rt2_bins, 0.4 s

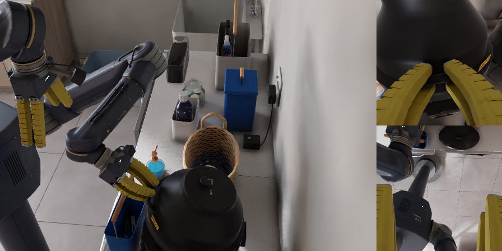R 447 0 689, 0 0 -100, 39 -92 0, 110. L 573 168 369, 77 24 -59, 35 -93 8, 15. Camera 1090 -393 1282, -43 62 -66, 83 55 -2

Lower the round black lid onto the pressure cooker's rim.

0 128 128 128 128 128 128 0 112 120 87 130 123 129 225
